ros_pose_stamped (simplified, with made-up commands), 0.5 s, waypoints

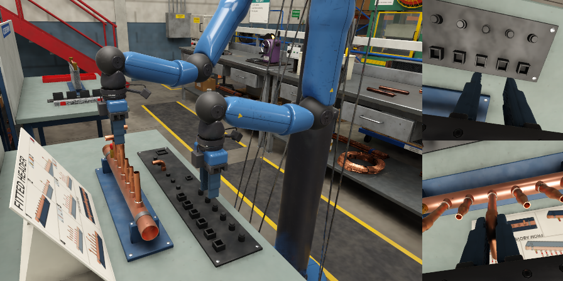R 580 -6 212, 0 0 -100, -9 100 0, 15. L 382 221 129, 0 0 -100, -10 100 0, 32. Base. Camera 647 860 555, -36 -85 -38, -93 38 2
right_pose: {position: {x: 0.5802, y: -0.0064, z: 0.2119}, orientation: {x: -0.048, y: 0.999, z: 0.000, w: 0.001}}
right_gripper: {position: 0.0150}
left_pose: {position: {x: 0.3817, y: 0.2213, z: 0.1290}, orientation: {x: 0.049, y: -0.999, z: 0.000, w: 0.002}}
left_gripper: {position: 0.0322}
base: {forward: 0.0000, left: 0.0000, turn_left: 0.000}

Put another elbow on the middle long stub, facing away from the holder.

right_pose: {position: {x: 0.5812, y: -0.0061, z: 0.2009}, orientation: {x: -0.048, y: 0.999, z: -0.001, w: -0.021}}
right_gripper: {position: 0.0000}
left_pose: {position: {x: 0.3814, y: 0.2214, z: 0.1293}, orientation: {x: 0.049, y: -0.999, z: 0.000, w: 0.002}}
base: {forward: 0.0001, left: 0.0000, turn_left: 0.000}
